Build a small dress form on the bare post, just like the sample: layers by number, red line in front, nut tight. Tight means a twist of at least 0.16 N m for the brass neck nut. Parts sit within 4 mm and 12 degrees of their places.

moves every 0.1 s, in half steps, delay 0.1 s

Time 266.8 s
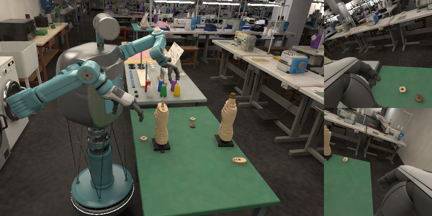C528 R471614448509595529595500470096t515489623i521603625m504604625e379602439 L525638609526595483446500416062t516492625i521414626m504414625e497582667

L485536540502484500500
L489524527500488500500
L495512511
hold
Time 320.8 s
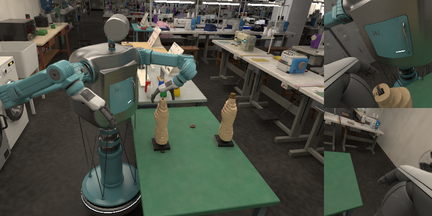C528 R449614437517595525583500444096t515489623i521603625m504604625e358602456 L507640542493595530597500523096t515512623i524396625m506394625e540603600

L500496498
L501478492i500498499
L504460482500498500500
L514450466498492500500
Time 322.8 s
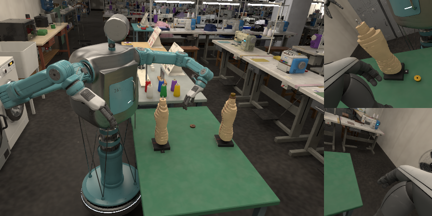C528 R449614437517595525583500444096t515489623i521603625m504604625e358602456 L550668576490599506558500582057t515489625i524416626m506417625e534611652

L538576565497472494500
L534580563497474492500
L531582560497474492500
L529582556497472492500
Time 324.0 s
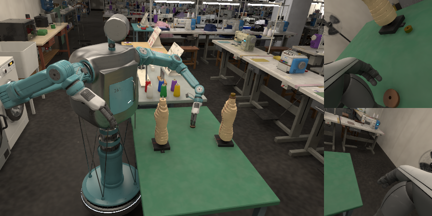C528 R449614437517595525583500444096t515489623i521603625m504604625e358602456 L564709600500600500519500598058t515490624i524416626m506416625e527621661

hold
L502510500
L502520502e505506489
L502528500
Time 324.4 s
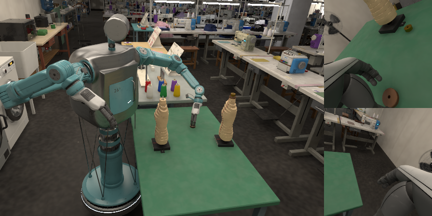C528 R449614437517595525583500444096t515489623i521603625m504604625e358602456 L564711601499600500519500598058t515490624i524416626m506416625e527622660

L502530500t500497500i500502500m500503500
L498528500t500495500i500505500m500505500
L500518500t500495500
L500510500t500497500i500501500m500501500
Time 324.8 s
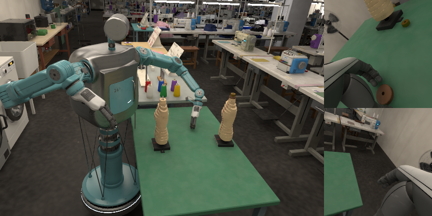C528 R449614437517595525583500444096t515489623i521603625m504604625e358602456 L564716601499600500519500598051t515486624i524420626m506420625e527625658

Lt500490499i500504499m500504499
Lt501488499i500505499m500505499
Lt501486498i500507499m500507499
Lt501480496i499510499m500510498
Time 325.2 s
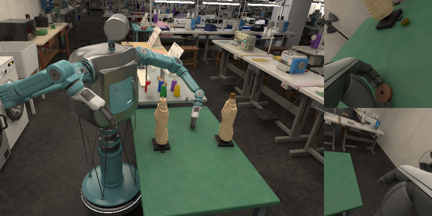C528 R449614437517595525583500444096t515489623i521603625m504604625e358602456 L564716601500600500519500598036t516477623i524425625m506425624e527625658

Lt501481496i499511499m500511498
Lt501482496i499512499m500510498
Lt501482495i499513498m500511498
Lt501480494i499513497m500511497
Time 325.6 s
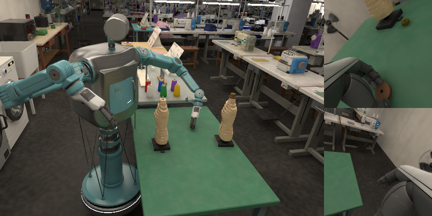C528 R449614437517595525583500444096t515489623i521603625m504604625e358602456 L564716600500600500519501598032t516474624i524427625m506428625e527625658

hold
Lt502480494
hold
hold
L500480502
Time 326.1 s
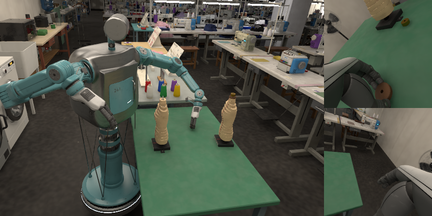C528 R449614437517595525583500444096t515489623i521603625m504604625e358602456 L564716600500600500519500598031t515474624i524427625m507428625e527625658

L500454500
L497428494t501486496i499509498m499507498
L492414487500502500500
L481408475
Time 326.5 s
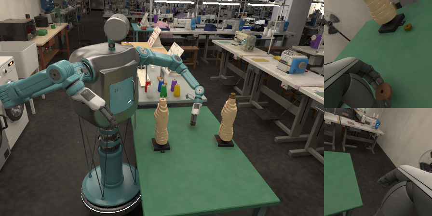C528 R449614437517595525583500444096t515489623i521603625m504604625e358602456 L564706600500600500519500598032t515475624i524428625m506429625e526618663

L471406462t502484496
L462410451500502500500t502485497i499508499
L459414444t502483496i499509499m500508498
L455420440t502481495i499511498m500509497
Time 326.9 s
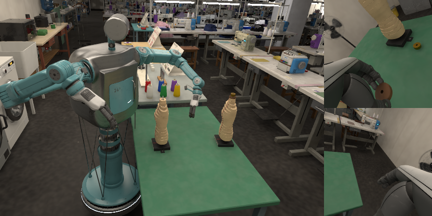C528 R449614437517595525583500444096t515489623i521603625m504604625e358602456 L557687592501600500521500598032t516475624i524427625m506429625e525611667

L453422438t502479494i498512497m500510497e509480493
L452424435500502502500
L450426433
L448430433
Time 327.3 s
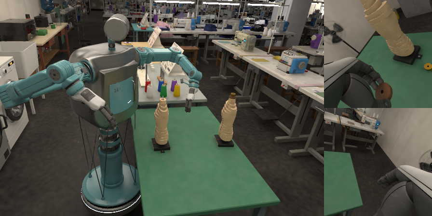C528 R449614437517595525583500444096t515489623i521603625m504604625e358602456 L547670578500600500522500598031t516475624i523428625m506429625e527608665

L450430433500502500500t501485496i500508498m500506498
L450430431t501483495i500509498m500507498
L448430431498502502500t501485496i499508498m500506498
L448428433498502502500e531480445
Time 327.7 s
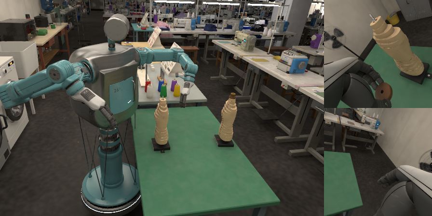C528 R449614437517595525583500444096t515489623i521603625m504604625e358602456 L537655564501600500523499597032t516475624i524428625m506429625e533606656

L450428433
L452428435500502500500
L453430438
L459436444
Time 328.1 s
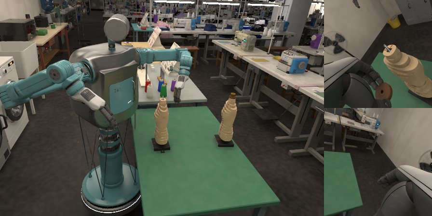C528 R449614437517595525583500444096t515489623i521603625m504604625e358602456 L526640551500600500524500597032t516475624i523427625m506429625e539601643

L464444453
L472454464
L479466473
L490480485498502500500
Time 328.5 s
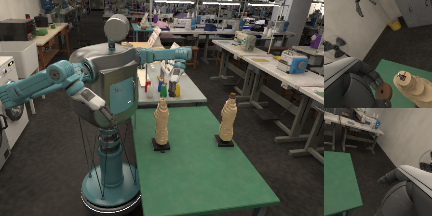C528 R449614437517595525583500444096t515489623i521603625m504604625e358602456 L519629542500600500524500597032t516475624i523427625m506429625e541597633

hold
L500500500
Lt500485496i500508499
hold
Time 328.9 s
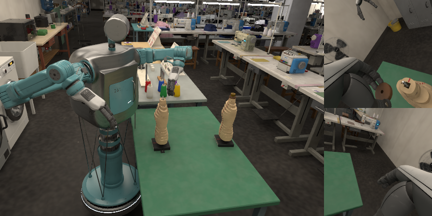C528 R449614437517595525583500444096t515489623i521603625m504604625e358602456 L518628540500600499525501597032t516475624i523427625m506429625e542596632

L488502502
L465502510e498490502
L452504512e498488502
L454504510
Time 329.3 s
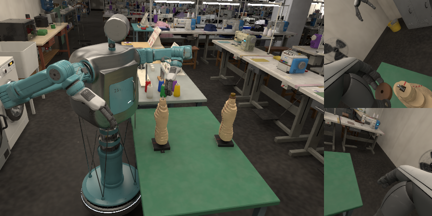C528 R449614437517595525583500444096t515489623i521603625m504604625e358602456 L512628542501600499525501597032t515475624i524427625m506429625e541595632

L465510508t501483496i498510498m500508498
L479514503502500502500t501485496i499509498m500507498
L492522503
L498530502
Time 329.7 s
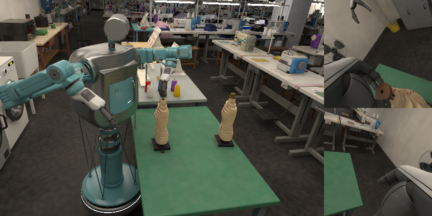C528 R449614437517595525583500444096t515489623i521603625m504604625e358602456 L507631543500600500525500597032t515475624i524428625m506429625e542596632

L500532500
L500524500
L500516500
L500512500
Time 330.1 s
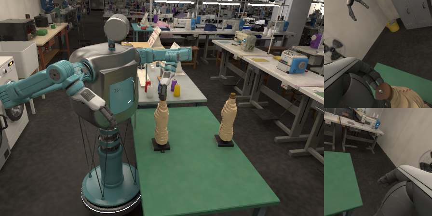C528 R449614437517595525583500444096t515489623i521603625m504604625e358602456 L507636543500600500525500597032t515475624i524428625m506429625e542598632

L500508500
hold
Lt502483496m500508498
Lt502481495i498510498m500509497
Lt502478494i498512498m500510497
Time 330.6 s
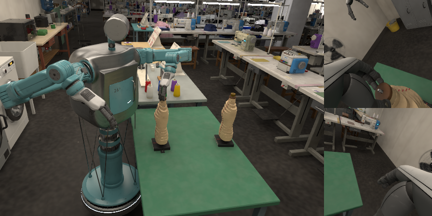C528 R449614437517595525583500444096t515489623i521603625m504604625e358602456 L507637543500600500525500597032t516475624i524428625m506429625e542599632

Lt501484496i499509499m500508498
Lt500494499i500503500m500502500
Lt500501500i500499500m500499500
Lt500501500i500499500m500499500
Lt500502500i500498500m500498500
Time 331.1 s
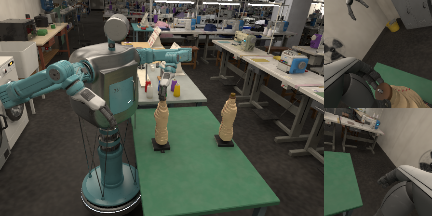C528 R449614437517595525583500444096t515489623i521603625m504604625e358602456 L507637543500600500525500597034t515477624i524427626m506428625e542599632

Lt500502500i500498500m500498500
Lt500507500i500494500m500494500
Lt500512500i500490500m500490500
Lt500510500i500493500
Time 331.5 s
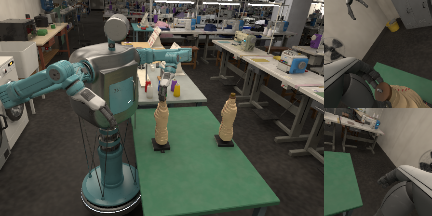C528 R449614437517595525583500444096t515489623i521603625m504604625e358602456 L507637543500600500525500597043t515481624i524422626m506424625e542599632

hold
hold
Lt500501500
L502496500
L508478499
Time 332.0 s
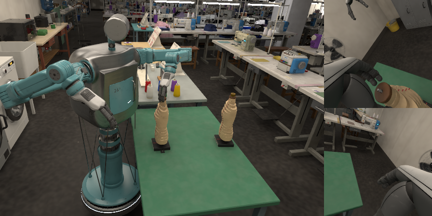C528 R449614437517595525583500444096t515489623i521603625m504604625e358602456 L507637543500600500525500597057t515489624i524417626m506417625e542599632

L519458496500502500500
L539446493500510498500
L559442495500520500500
L571444513500530500500
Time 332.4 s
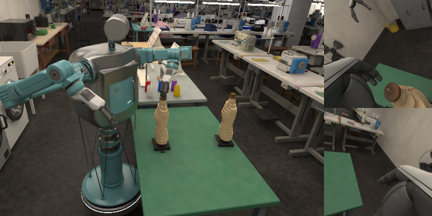C528 R449614437517595525583500444096t515489623i521603625m504604625e358602456 L513629542500600500529500596057t515489624i524417626m506417625e541596632

L572450537500536500500t500496500i500502499m500503500
L550476567500538500500t500494500i500505499m500505500e491502543
L523508588500540500500i500505500
L499542589500540500500t500499500i500501500m500501500
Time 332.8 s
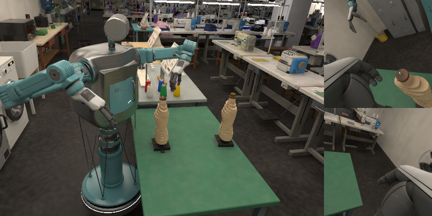C528 R449614437517595525583500444096t515489623i521603625m504604625e358602456 L525621552500600500553501585050t515486624i524420625m506420625e540597640

L484568577500540500500t500494500i499503501m500503500
L476586560502538498500t500499500i500501500m500502500
L474594547502538498500t500495500i500503500m500503500
L473600535502540500500t500501500i500501500m500501500
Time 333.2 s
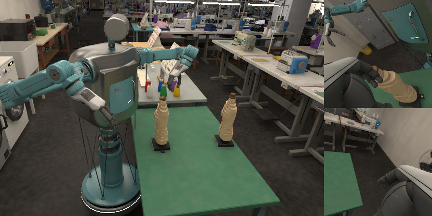C528 R449614437517595525583500444096t515489623i521603625m504604625e358602456 L522635567500600499574500567044t515482624i524423625m506423625e536604650

L474602527502540500500e495534505
L477604521500538500500t500502500i500499500m500499500e499532496
L478604515500538500500e502534488
L480606512500538500500e503540476
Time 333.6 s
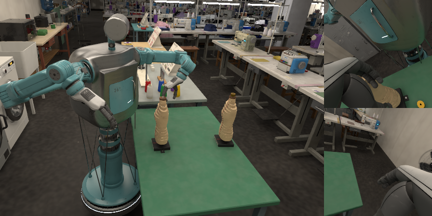C528 R449614437517595525583500444096t515489623i521603625m504604625e358602456 L517657572500600500590500544044t515483624i524423625m506423625e536612649

L483606508500538500500e504544470
L485608506500538500500e503548464
L488608502500540500500e503548458
L490606501500538498500e502546454
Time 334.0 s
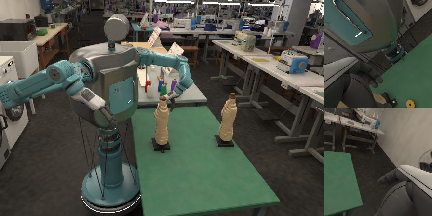C528 R449614437517595525583500444096t515489623i521603625m504604625e358602456 L514680574499600500599501517045t515483624i524423625m506423625e536621642

L490604501500536498500e498546453
L494592499500534500500
L496580499500530500500
L498564500500522498500
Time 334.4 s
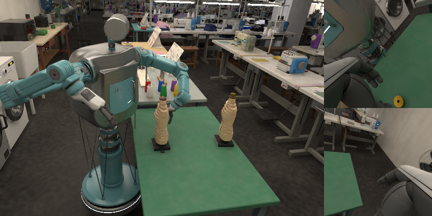C528 R449614437517595525583500444096t515489623i521603625m504604625e358602456 L512700574499600500600501491045t515483624i524423625m506423625e535631633

L500548500498516498500
L500526500498510500500
hold
L500500500
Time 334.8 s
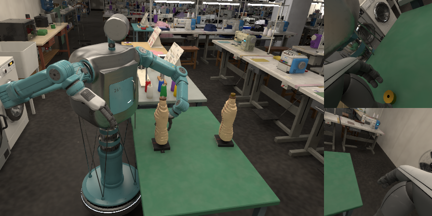C528 R449614437517595525583500444096t515489623i521603625m504604625e358602456 L512709574499600500598501480045t515483624i524423625m506423625e534634630

hold
hold
L500510500
L498520502
L498528502
